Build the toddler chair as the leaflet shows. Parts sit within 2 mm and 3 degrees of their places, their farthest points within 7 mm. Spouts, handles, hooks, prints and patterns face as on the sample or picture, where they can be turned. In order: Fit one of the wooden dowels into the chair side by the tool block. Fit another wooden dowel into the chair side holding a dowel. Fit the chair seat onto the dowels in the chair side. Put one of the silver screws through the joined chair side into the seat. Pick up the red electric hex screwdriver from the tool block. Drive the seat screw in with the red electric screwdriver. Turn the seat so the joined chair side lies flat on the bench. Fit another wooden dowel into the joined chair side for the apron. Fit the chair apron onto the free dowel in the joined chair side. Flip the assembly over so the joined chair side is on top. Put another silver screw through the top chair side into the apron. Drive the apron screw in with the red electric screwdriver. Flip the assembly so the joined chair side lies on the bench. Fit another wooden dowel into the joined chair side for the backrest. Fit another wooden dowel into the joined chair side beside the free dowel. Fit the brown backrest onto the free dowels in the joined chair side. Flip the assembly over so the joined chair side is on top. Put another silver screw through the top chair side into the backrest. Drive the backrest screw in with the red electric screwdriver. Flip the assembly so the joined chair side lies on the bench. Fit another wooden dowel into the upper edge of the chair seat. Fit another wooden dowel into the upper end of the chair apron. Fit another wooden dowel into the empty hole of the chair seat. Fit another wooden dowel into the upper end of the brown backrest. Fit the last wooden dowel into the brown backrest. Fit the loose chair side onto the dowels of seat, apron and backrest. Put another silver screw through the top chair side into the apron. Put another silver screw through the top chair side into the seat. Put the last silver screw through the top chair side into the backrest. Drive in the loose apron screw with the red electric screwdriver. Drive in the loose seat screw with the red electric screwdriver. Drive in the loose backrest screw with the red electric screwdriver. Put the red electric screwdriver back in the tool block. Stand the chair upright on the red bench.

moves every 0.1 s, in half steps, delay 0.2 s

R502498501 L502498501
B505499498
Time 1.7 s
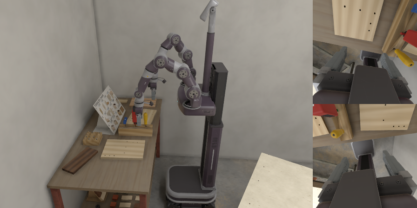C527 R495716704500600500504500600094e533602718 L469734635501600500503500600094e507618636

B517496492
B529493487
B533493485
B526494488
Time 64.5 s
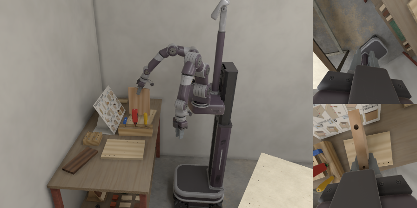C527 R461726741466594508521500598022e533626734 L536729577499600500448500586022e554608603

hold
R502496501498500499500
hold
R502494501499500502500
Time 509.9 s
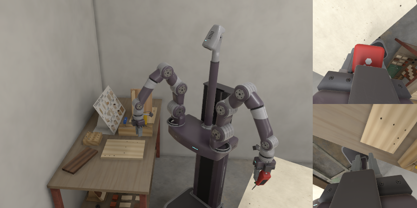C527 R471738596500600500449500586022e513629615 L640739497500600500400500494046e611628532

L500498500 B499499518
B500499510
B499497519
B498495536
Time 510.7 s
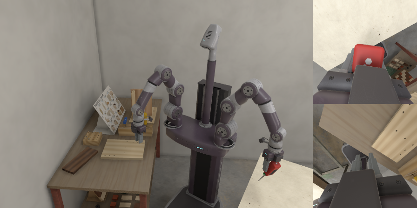C527 R472738578500600500432500573022e510629605 L659739516500600500404500473046e623628544

B498492554
B499494541
B499497524
B499498511
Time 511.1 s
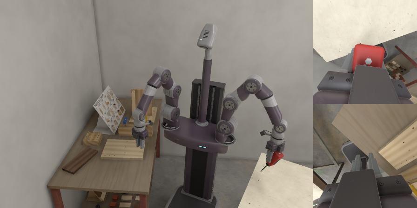C527 R475738563500600500420500560022e507629596 L670739536500600499410500456046e630628557

B499496514
B498491529
B498487546
B497483557
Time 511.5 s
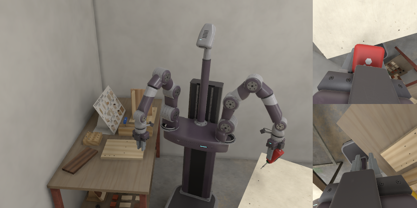C527 R477738559500600500417500556022e507629593 L673739542500600500413500451046e632628562

B497481563
B497481563
B497484557
B497487546
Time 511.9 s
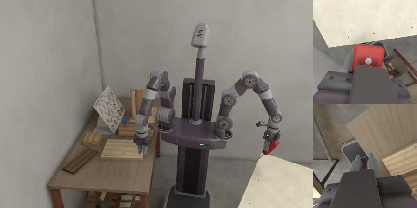C527 R480738547500600500408500540022e504629587 L675739565500600500423500437046e632628576

B498491532
B499496515
hold
hold
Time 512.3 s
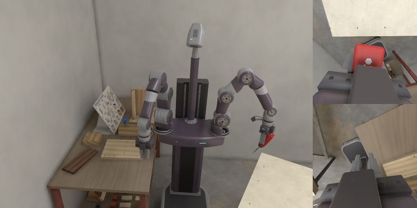C527 R483738539500600500404500528022e502629580 L675739581500600500431500427046e630628588

hold
hold
hold
R490502508499504502500
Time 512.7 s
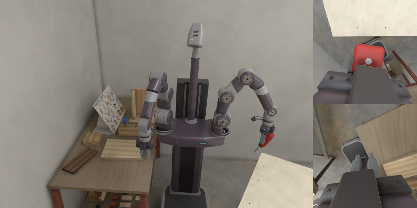C527 R483738539500600500404500529022e502629580 L675739581500600500431500428046e630628589

R479506517499510502500
R461512529498516503500
R445518543497522508500
R429524556497530512500e479500510
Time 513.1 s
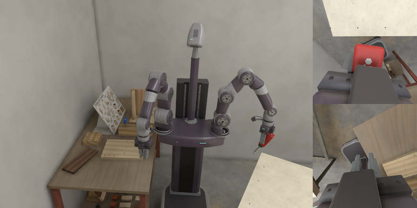C527 R480739541499600500406499533022e501629581 L675739581500600500431500428046e630628589

R418526566497536512500e470502509
R416526569495538511500e466508511
R415528571496538514500e465512513
R415528571497538515500e459514511
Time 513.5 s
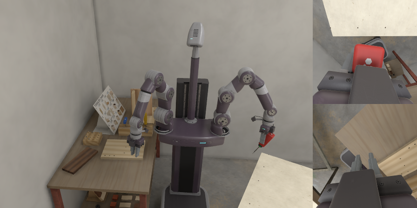C527 R465744554492600498416495555022e496629583 L675739581500600500431500428046e631628589

R415526571497538512500e455516513
R415526571497538512500e456524519 Le497498501
R414526572497538515478
R414524572497538515500
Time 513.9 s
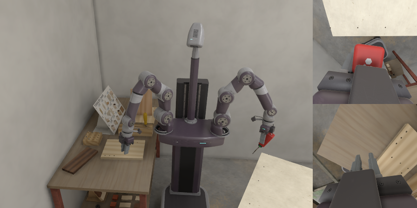C527 R447751569483599497436491576022e486632586 L675739581500600500431500428046e630628589

R415522573497538512500
R415524571497536512500
R414524572497536515500
R415522573497538515500
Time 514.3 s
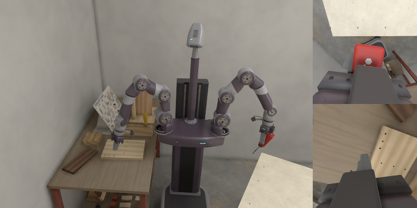C527 R429757584474597500461490591000e476639591 L675739581500600500431500428046e630628589

R416522572497538512500
R416524572497538512500
R415524573496538514500
R416524572496538514500
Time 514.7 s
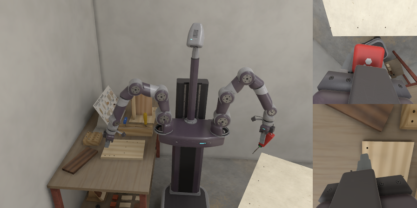C527 R411763599467594505488491599000e468649597 L675739581500600500431500428046e630628589

R416524572497538512500
R416522572497538512500
R419522571496538514500
R429520563497534512500
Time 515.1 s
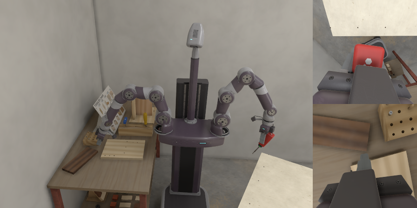C527 R393769615462592512517495598000e459660604 L675739581500600500431500428046e631628589

R440516551498528511500
R457510536499520509500
R473506523501512506500
R488502511
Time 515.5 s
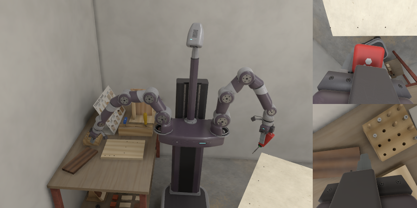C527 R380773626459589518538499592000e451672609 L675739581500600500431500428046e630628589

R496498502501502503500
hold
hold
hold
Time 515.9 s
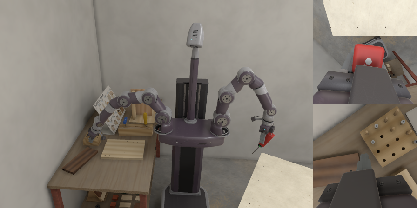C527 R376775629458588520544500590000e450676610 L675739581500600500431500428046e630628589

hold
hold
R501498498
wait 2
R499504497
R499512497
R501524498
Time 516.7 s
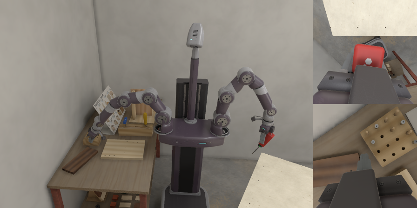C527 R376774629458588520544500590000e450676610 L675739581500600500431500428046e630628589

R501534498
R501538498
R501534498
R501524498
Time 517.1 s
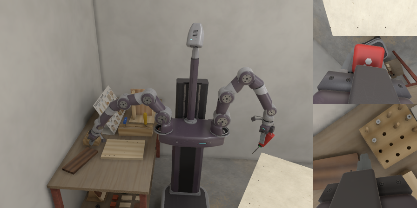C527 R376781629458588520544500590000e449680610 L675739581500600500431500428046e630628589

R501516498
R498506496
R497500491
R494498479
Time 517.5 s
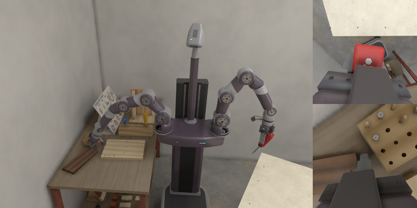C527 R376786629458588520544500590000e448685610 L675739581500600500431500428046e630628589

R493498467499500497500
R490498453
R488498439498498499500
R487498433499498497500
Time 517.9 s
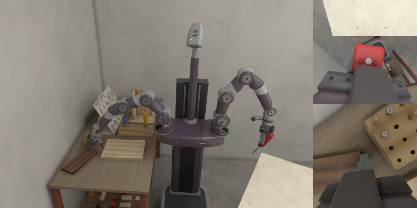C527 R374786624459589520544500590000e447686608 L675739581500600500431500428046e630628589

R487498433499500497500
R487500443498500499500
R488500456498500499500
R489498469
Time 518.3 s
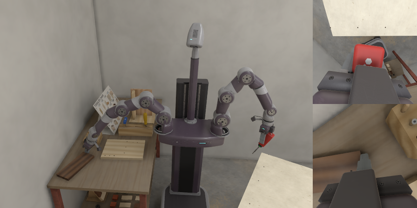C527 R372786611460590520543499590000e446687600 L675739581500600500431500428046e630628589

R493498478
R497496491
R499492497
R502480501
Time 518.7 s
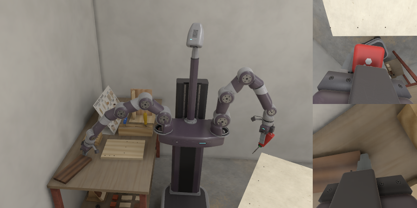C527 R369786604461590519543499590000e444689596 L675739581500600500431500428046e630628589

R504466505
R507456512
R507452512
R504462508
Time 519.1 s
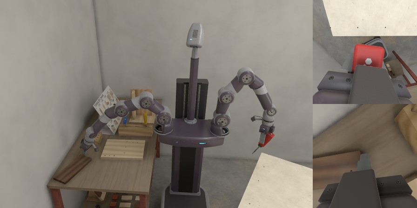C527 R370781604460590519543500590000e445686596 L675739581501600500431500428046e630628589

R502474504
R502486501
hold
hold
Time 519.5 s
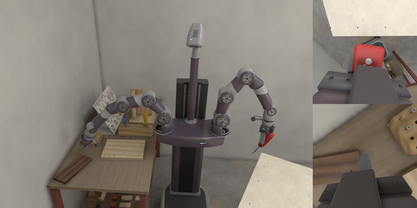C527 R370773606460590519543500590000e447679597 L675739581500600500431500428046e630628589

R489498491501500503500
R477498477501500506540
R460500459505500511540
R441500441507500514540
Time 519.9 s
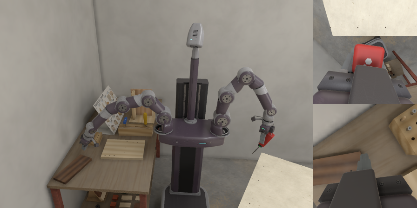C527 R369773605459589519543500590000e447679597 L675739581500600500431500428046e630628589

R426500427509500518540
R419500420510500521540
R422498422509500523524
R433498431507500519500
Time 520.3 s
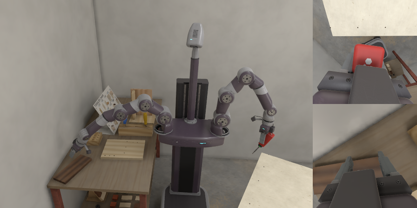C527 R355774592450583525543499590080e443689589 L675739581500600500431500428046e630628589

R453498452504500515500e482554469 Le497498501
R472498470503500509500
R487496484501498506500
hold
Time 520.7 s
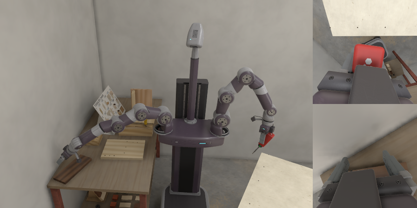C527 R342774579441576529544500590094e438704580 L675738581500600500431500428046e630628589

hold
hold
hold
hold
R501498503
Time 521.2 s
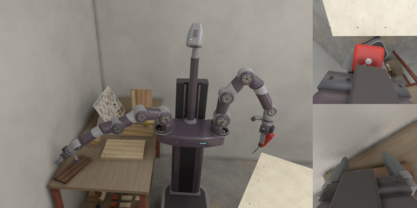C527 R341774577440575529543500590094e438707579 L675739581500600500431500428046e630628589

hold
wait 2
R503504499
R501512498
R500524500502500501500e497520498 Le497498501
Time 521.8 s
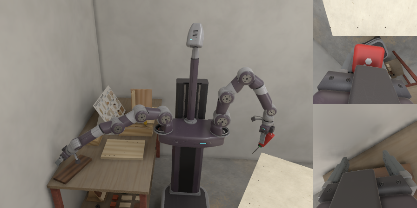C527 R341774578440575528543500590094e438707579 L675739581500600500431500428046e630628589

R500534500e495524497 Le497498501
R501536498
R501532498
R500524500
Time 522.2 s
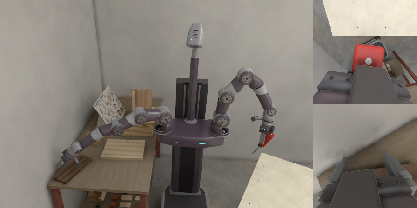C527 R341780578440574529543500590094e437711579 L675739581500600500431500428046e630628589

R500514500
R506506499
R511500495
R519496489
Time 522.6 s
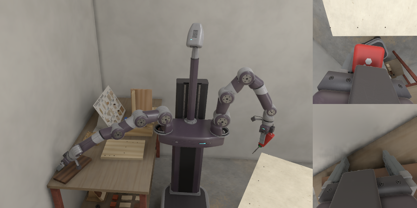C527 R341785577440574529543500590094e437717579 L675739581500600500431500428046e630628589

R533498483498498496500
R547498476497496491500
R563502470494496487500
R570502467494494487500
